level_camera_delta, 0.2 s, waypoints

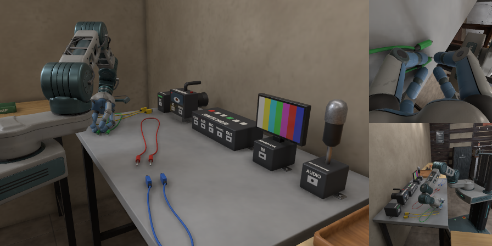R -333 366 1065, 1 60 -80, -70 -57 -43, 22, tips 0 -20 157, 22 0 157, 0 21 157, -20 0 157. Base. Camera 391, 0 31 95, 100 0 0

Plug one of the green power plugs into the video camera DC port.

R500503500500500500502t500498501i500500500m500500500r496500502 B500500500
